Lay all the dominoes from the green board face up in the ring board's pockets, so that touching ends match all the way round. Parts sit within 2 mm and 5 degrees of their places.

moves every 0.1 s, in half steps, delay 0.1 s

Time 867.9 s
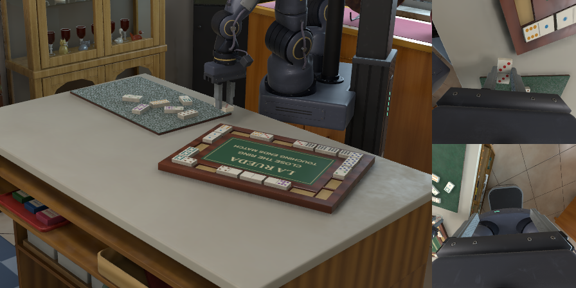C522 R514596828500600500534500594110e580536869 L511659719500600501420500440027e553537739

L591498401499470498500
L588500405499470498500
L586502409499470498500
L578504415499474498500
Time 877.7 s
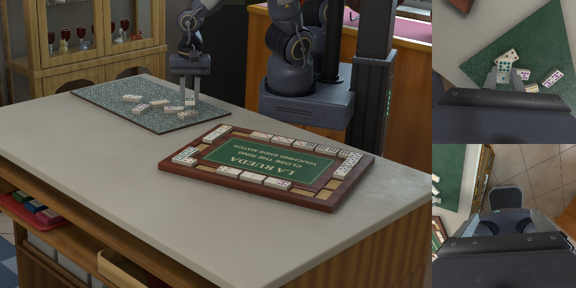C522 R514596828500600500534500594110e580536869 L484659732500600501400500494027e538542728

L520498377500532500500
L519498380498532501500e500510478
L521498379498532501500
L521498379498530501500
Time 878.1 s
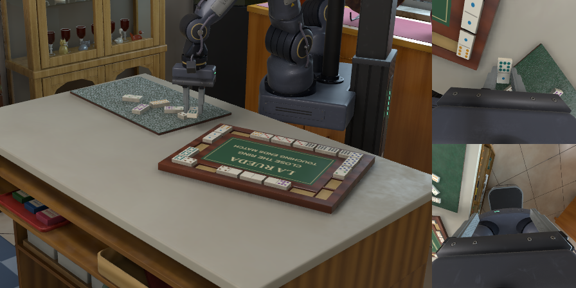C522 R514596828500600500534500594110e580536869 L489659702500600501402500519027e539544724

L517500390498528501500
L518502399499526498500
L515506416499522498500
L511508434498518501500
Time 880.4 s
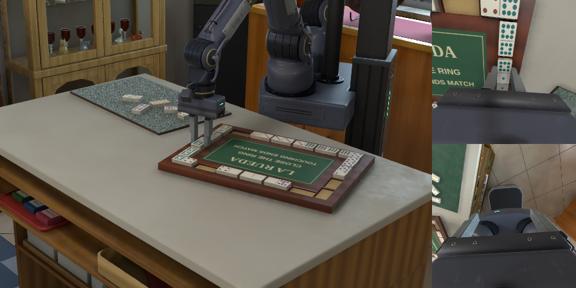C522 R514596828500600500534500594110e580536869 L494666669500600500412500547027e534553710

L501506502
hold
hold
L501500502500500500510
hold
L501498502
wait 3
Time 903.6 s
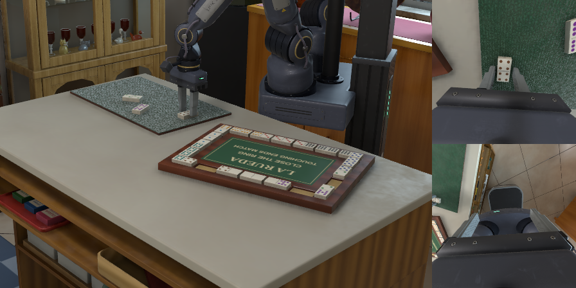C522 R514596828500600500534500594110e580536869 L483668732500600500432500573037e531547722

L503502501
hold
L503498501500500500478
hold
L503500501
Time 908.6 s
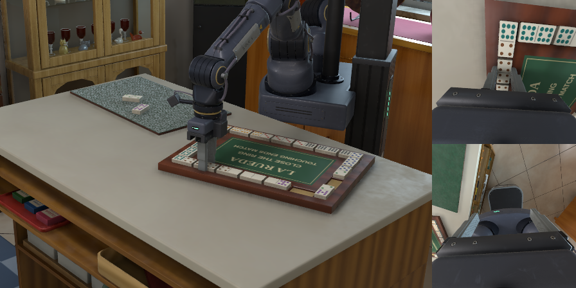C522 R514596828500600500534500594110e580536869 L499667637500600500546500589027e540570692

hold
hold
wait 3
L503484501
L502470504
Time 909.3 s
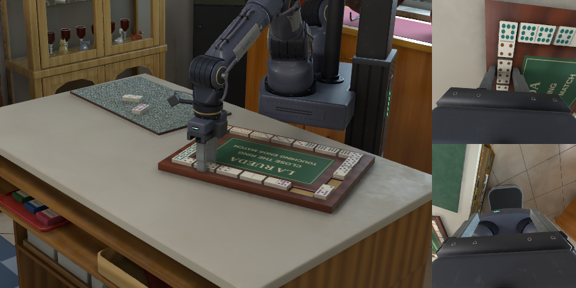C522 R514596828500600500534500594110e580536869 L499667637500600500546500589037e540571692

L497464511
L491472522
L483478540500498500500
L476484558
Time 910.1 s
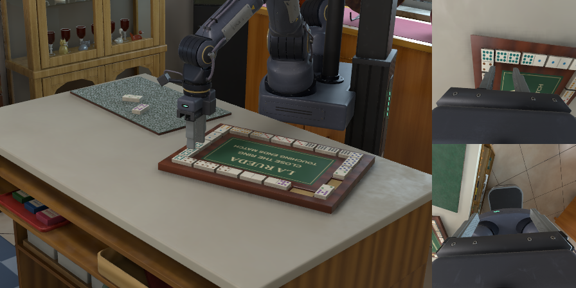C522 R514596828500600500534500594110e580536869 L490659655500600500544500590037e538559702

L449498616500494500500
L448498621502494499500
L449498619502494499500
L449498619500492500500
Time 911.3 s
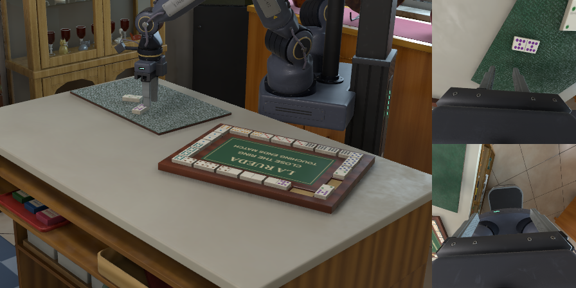C522 R514596828500600500534500594110e580536869 L455659729500600499531501595037e518556717

L453500610
L457502601500494500500
L463508582
L470512569500496500500
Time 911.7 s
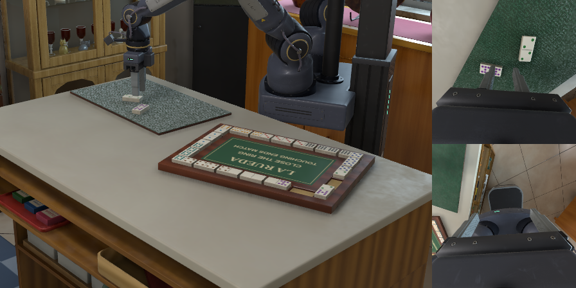C522 R514596828500600500534500594110e580536869 L445659752501600500526500596037e506560724

L480514549
L488514533501498502500
L495512516e485514501
L498508510
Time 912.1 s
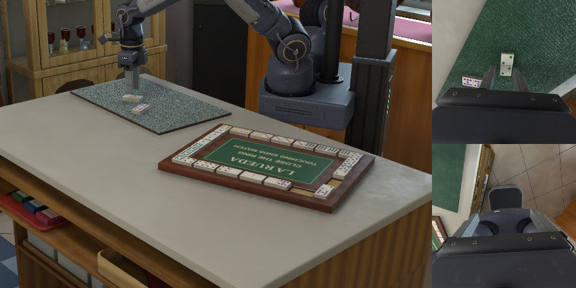C522 R514596828500600500534500594110e580536869 L440662763501600500524500597037e498565729

hold
hold
hold
L503510501
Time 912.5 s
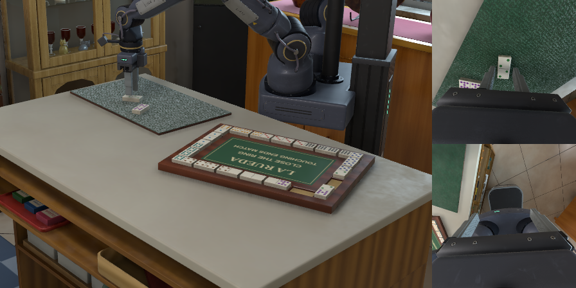C522 R514596828500600500534500594110e580536869 L439664764500600500524500597037e497566728

L503520501
L504522500
L504516500
L502508499
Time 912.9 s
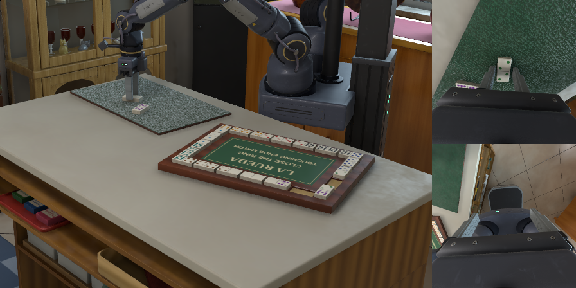C522 R514596828500600500534500594110e580536869 L439668764500600500524500597037e496567729

hold
hold
L503498501500500500478
L503500501
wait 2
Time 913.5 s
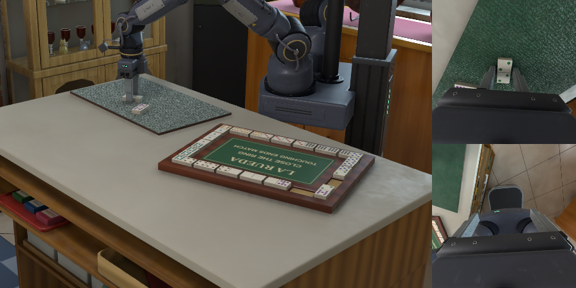C522 R514596828500600500534500594110e580536869 L439669764500600500524500597037e495568729

hold
hold
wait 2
L503478501
L503458501
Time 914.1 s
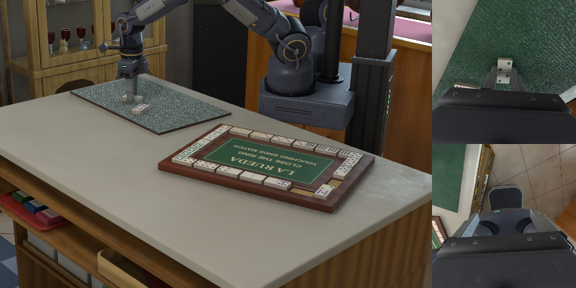C522 R514596828500600500534500594110e580536869 L439669764500600500524500597027e495568728

L508454494500498500500
L519466484500494500500
L531476468500490500500
L544482455500488500500
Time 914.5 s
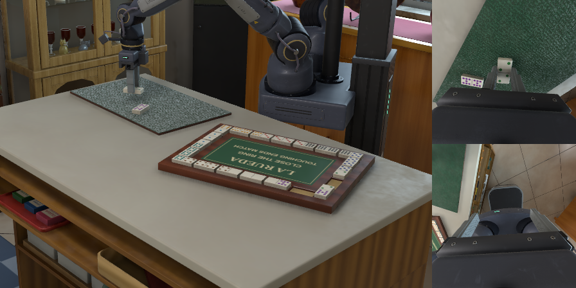C522 R514596828500600500534500594110e580536869 L441661762500600500522500597027e500564728

L559488436500484500500
L574492421500480500500
L583496412499476498500
L589498407499474498500
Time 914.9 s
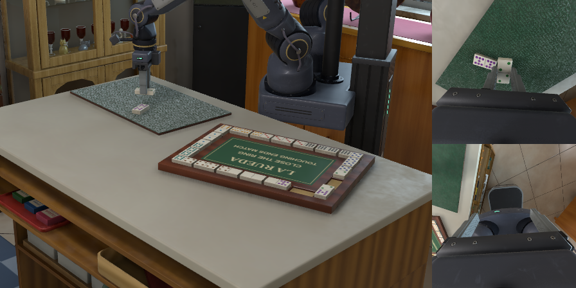C522 R514596828500600500534500594110e580536869 L452659750500600500511500599027e512556724

L590498404500474500500
L588498405500476500500
L589498402499474498500
L588498405499476498500
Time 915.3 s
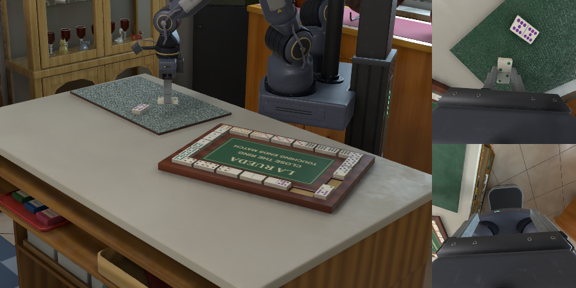C522 R514596828500600500534500594110e580536869 L471659730500600500492500600027e529547723

L592498403500474500500
L590498404500474500500
L588498405500474500500
L588498405497476499500
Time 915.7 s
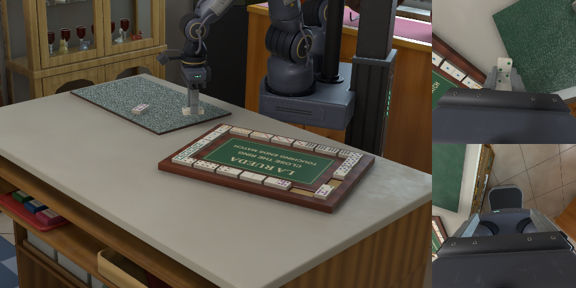C522 R514596828500600500534500594110e580536869 L492659707500600501472499596027e541542728

L590498404497476499500
L588498405499474498500
L590498404500474500500
L590498404500474500500
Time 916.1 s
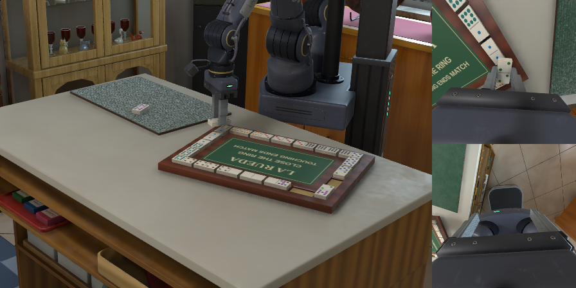C522 R514596828500600500534500594110e580536869 L508659689500600500457500590027e542541728

L588498405500476500500e503516467
L591498401499474498500
L589500407497474499500
L587498408497476499500
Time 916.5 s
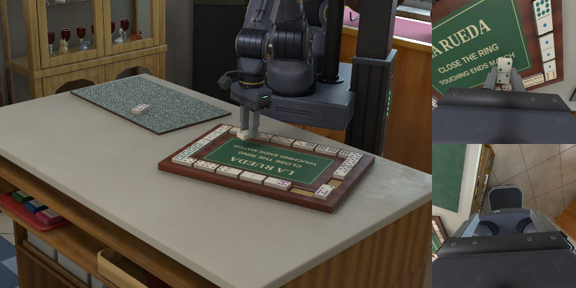C522 R514596828500600500534500594110e580536869 L527659669500600501440499580027e542545721

L588498405500476500500
L588498405500474500500
L588500405498474501500
L587500408497476499500
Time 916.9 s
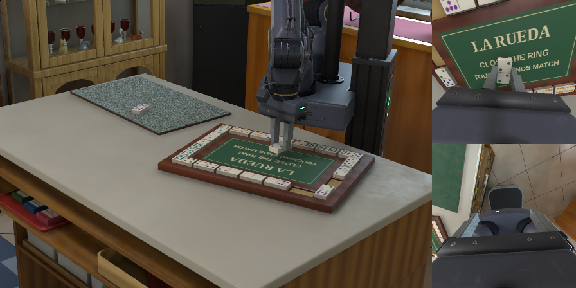C522 R514596828500600500534500594110e580536869 L545659648500600501427499568027e544552710

L583500412499476498500
L574502421500478500500
L561506435498482501500
L549508448497486499500
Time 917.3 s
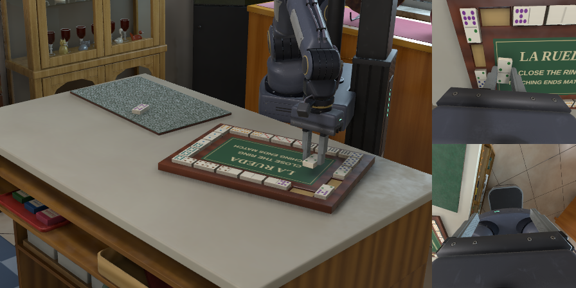C522 R514596828500600500534500594110e580536869 L563659630500600501416499554027e549563697

L537510463497490499500
L524510476500494500500
L513508486500496500500
L506504495
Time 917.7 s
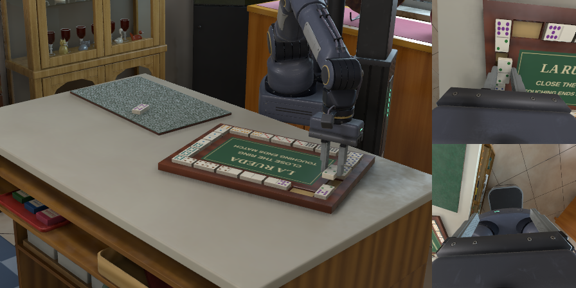C522 R514596828500600500534500594110e580536869 L571661621500600501412500547027e553571690

L504502498
hold
hold
hold
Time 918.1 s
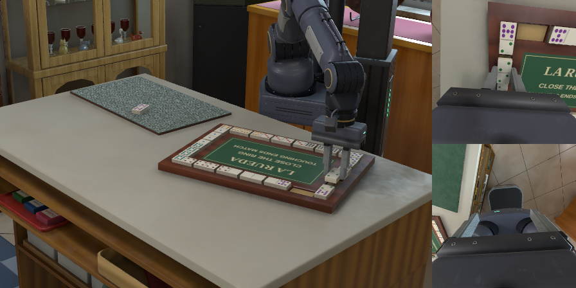C522 R514596828500600500534500594110e580536869 L572662620500600501412500547027e554572689

hold
hold
L499498503
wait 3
L501508502
L501516502
L499518503
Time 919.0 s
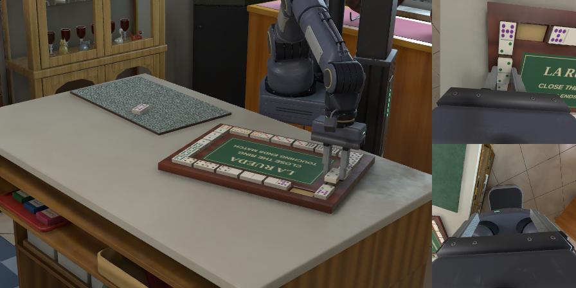C522 R514596828500600500534500594110e580536869 L572663620500600500412500547027e553573689

L498512501
L500508500
L501506502
hold
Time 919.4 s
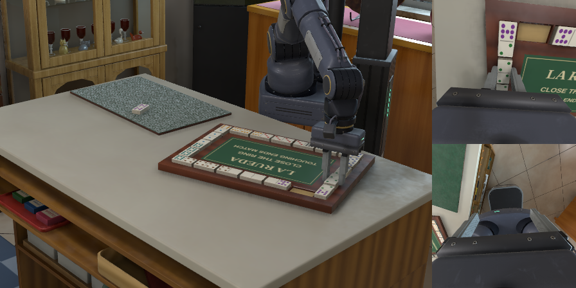C522 R514596828500600500534500594110e580536869 L572666620500600501412500547027e553574688

hold
hold
L501500502500498500510
hold
L501498502
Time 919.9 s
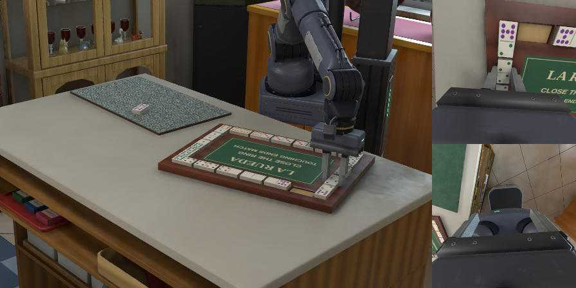C522 R514596828500600500534500594110e580536869 L572667620500600500411500546027e553574688

hold
hold
hold
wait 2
L501484502
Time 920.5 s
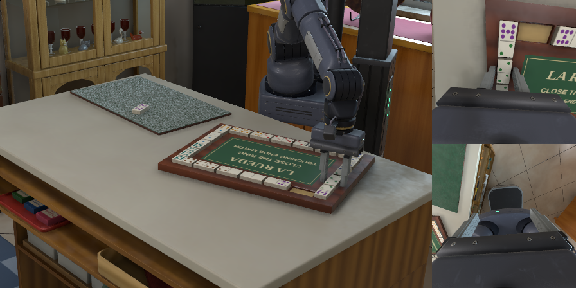C522 R514596828500600500534500594110e580536869 L572667620500600500411500546037e553574688

L499470503
L493466508
L484470517e497472520
L470478533
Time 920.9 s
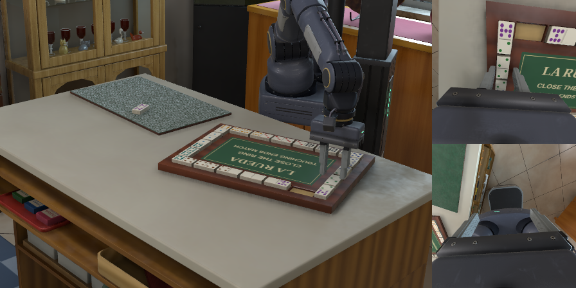C522 R514596828500600500534500594110e580536869 L570662621500600500411500546037e553572690

L455484548
L436490564
L425492577500498500500
L414496587
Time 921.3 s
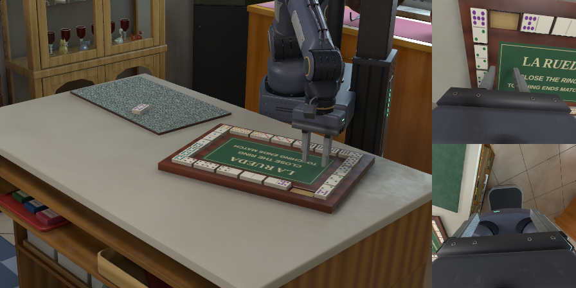C522 R514596828500600500534500594110e580536869 L557659634500600500411500546037e547560700

L406498593500498500500
L405498596
L407498595501498502500
L404498597
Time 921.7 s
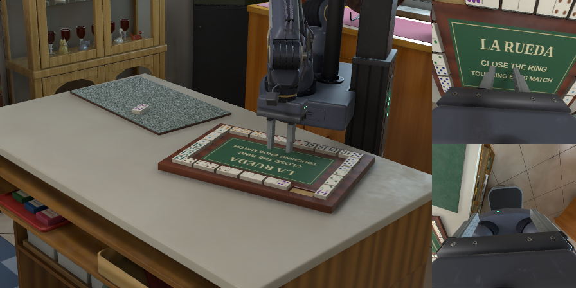C522 R514596828500600500534500594110e580536869 L540659651500600500411501545037e542552710

L405498596500498500500
L405498596502498499500
L405498596
L405498596501498502500
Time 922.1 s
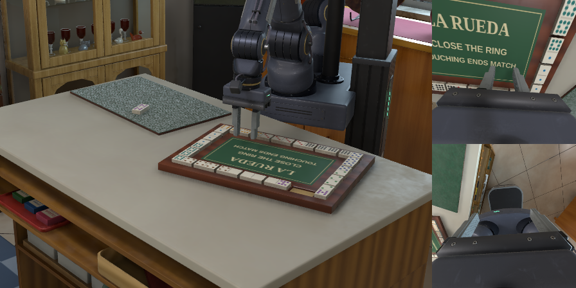C522 R514596828500600500534500594110e580536869 L519659671501600500410501543037e540545721

L409498594
L407498595501498502500
L407498595
L407498595500496500500
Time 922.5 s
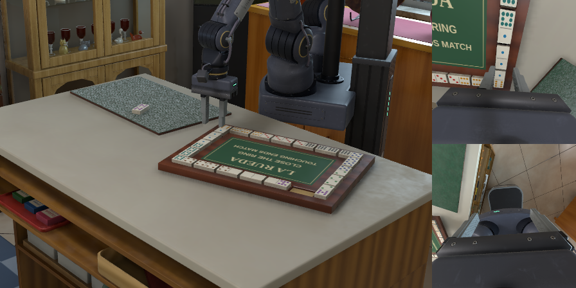C522 R514596828500600500534500594110e580536869 L499659690500600500409500542037e539543726

L406498598
L407498595e468516485
L406498593501498502500
L405498596
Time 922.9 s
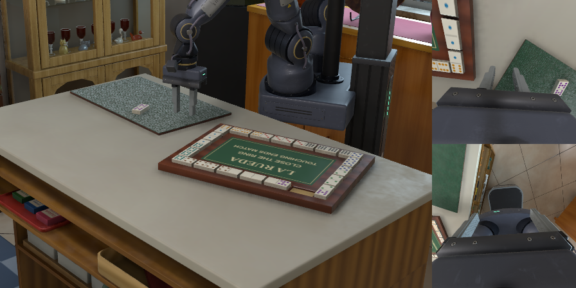C522 R514596828500600500534500594110e580536869 L479659710501600499409501541037e534544725

L407498595501498502500
L415502589
L422504581500498500500
L437508566
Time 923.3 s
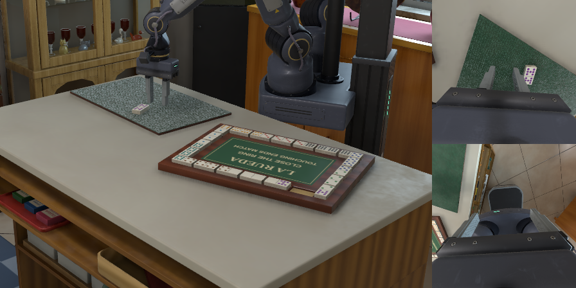C522 R514596828500600500534500594110e580536869 L460659729500600500408500540037e522550724

L447510554501498502500
L465514536
L475514526
L488512515
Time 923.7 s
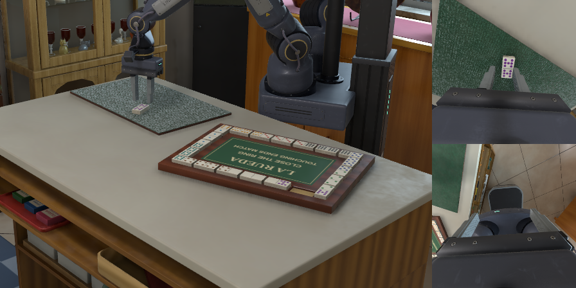C522 R514596828500600500534500594110e580536869 L449662739500600500408500539037e511555726

L496508509
hold
L503500501
hold
hold
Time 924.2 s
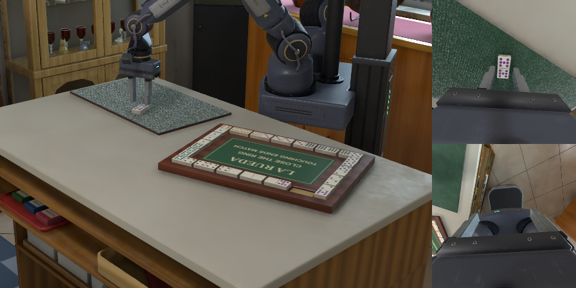C522 R514596828500600500534500594110e580536869 L448664740500600500408500539037e508557727

hold
hold
hold
L504498500
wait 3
L501508502
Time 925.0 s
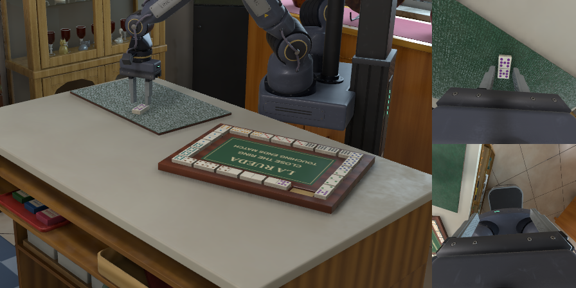C522 R514596828500600500534500594110e580536869 L448664740500600500408500539037e508556727

L501520502
L503522501
L502516499
L502508499
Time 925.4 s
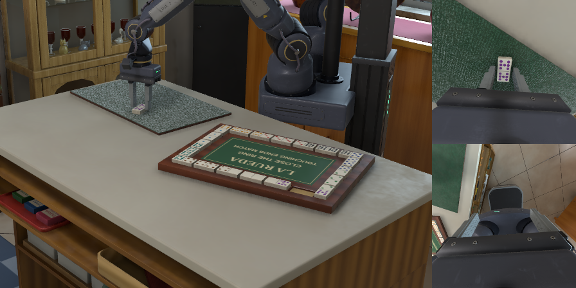C522 R514596828500600500534500594110e580536869 L448668740500600500408500539037e507558727

hold
hold
L503498501500500500478
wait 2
L501500502
hold
L503498501
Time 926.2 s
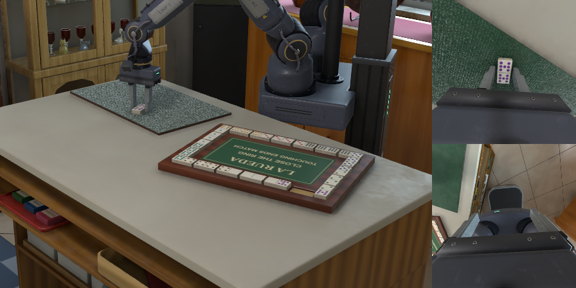C522 R514596828500600500534500594110e580536869 L448669740500600500408500539037e506559727

hold
hold
hold
hold
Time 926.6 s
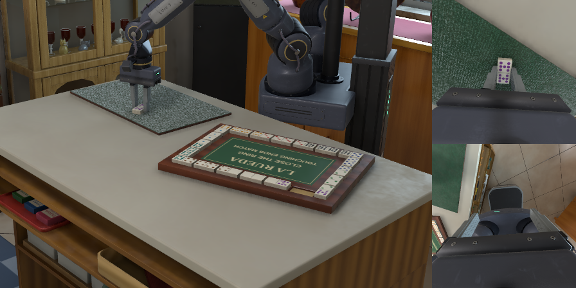C522 R514596828500600500534500594110e580536869 L448669740500600500408500539027e506559727

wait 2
L503478501
L503458501500498500500
L508454494500496500500
L516466483500494500500
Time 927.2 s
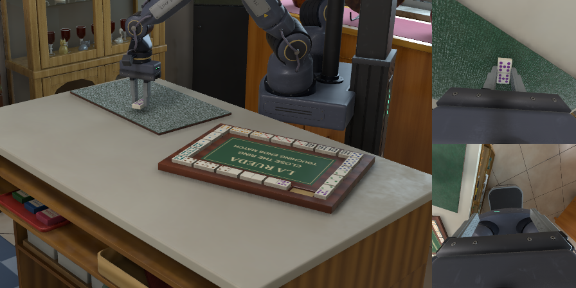C522 R514596828500600500534500594110e580536869 L449663740500600500407500538027e509556727

L530476467500490500500
L542482451500484500500
L556488433500478500500e549480482
L567492416500474500500
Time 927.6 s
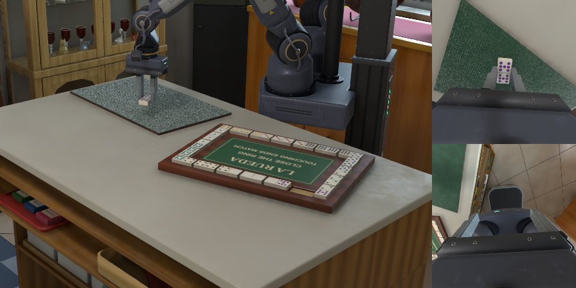C522 R514596828500600500534500594110e580536869 L455659732500600500404500529027e515552726

L575496405500470500500
L579498401499468498500
L581498400499468498500
L585498398500466500500
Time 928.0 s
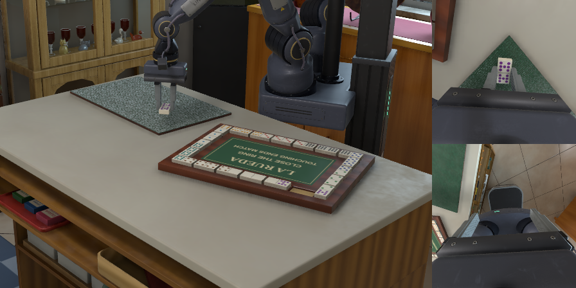C522 R514596828500600500534500594110e580536869 L471659712500600500400500508027e526548723

L581498400500468500500
L584498396500466500500
L583498399500466500500
L583498399498466501500
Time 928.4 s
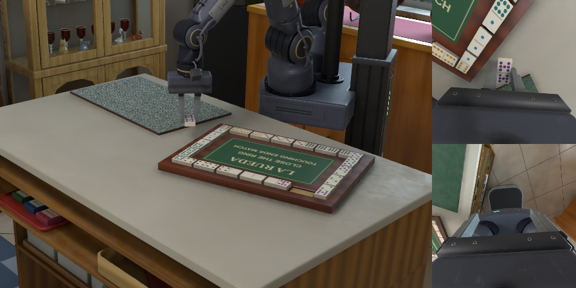C522 R514596828500600500534500594110e580536869 L488659690500600501401500483027e533546723

L583498399497468499500
L582498397499468498500
L581498400500468500500
L579498401498468501500e505522461
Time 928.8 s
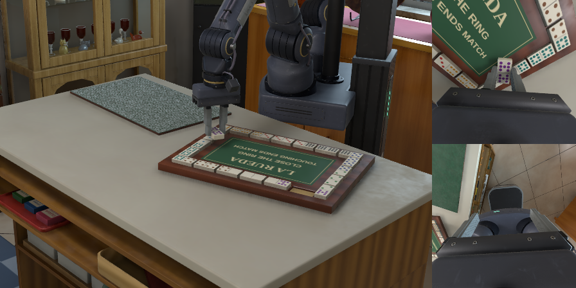C522 R514596828500600500534500594110e580536869 L507659666500600501410500457027e535548718

L581498400497468499500e507528456
L585498398499466498500
L583498399500466500500
L581498400498468501500
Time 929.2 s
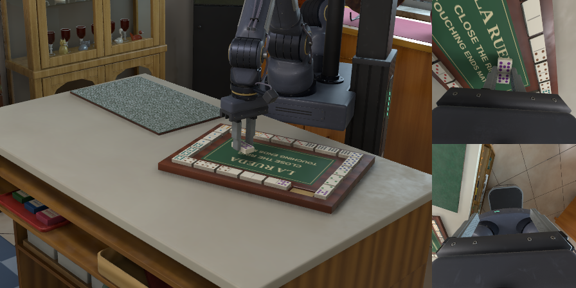C522 R514596828500600500534500594110e580536869 L522659647500600501421501439027e536553710

L581498400498468501500
L579500401500468500500
L577500404500470500500
L569502415497472499500
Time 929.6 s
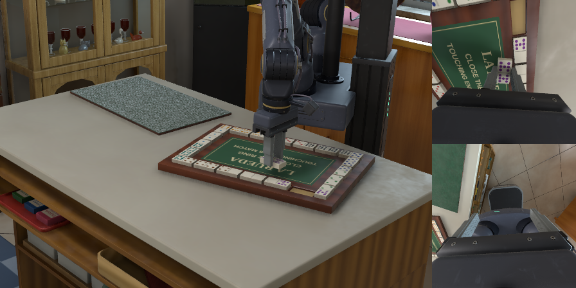C522 R514596828500600500534500594110e580536869 L539659626500600501437501422027e538564698

L558504430497476499500
L544508446498482501500
L532510461498488501500
L523510475500492500500
